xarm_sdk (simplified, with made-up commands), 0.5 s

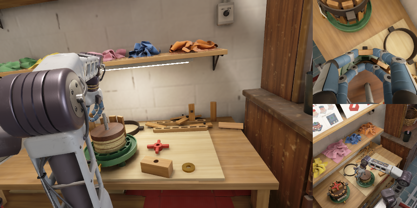R 647 156 191, 26 33 -91, 87 -49 7, 26, tips 18 -19 147, 18 23 147, -18 6 142, -18 -5 142. Base. Camera -54 -240 458, 94 14 -31, 11 -99 -11
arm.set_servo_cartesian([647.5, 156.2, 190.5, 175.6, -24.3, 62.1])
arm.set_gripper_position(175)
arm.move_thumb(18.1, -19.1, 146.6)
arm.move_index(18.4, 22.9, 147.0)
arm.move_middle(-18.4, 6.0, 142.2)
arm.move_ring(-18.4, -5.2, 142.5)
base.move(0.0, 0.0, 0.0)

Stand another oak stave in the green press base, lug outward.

arm.set_servo_cartesian([638.6, 141.7, 188.5, 175.9, -24.3, 62.2])
arm.set_gripper_position(76)
arm.move_thumb(18.1, -1.2, 139.0)
arm.move_index(18.4, -3.2, 136.7)
arm.move_middle(-18.4, -4.5, 137.1)
arm.move_ring(-18.4, 5.3, 137.5)
